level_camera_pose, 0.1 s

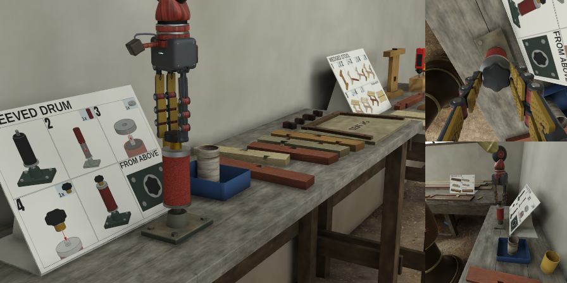R -76 263 1127, 0 100 0, -57 0 82, 44. Camera 475, 0 25 97, 100 1 0
R481566532500600500443500582044

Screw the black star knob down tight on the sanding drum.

R481566532500600500488500599032
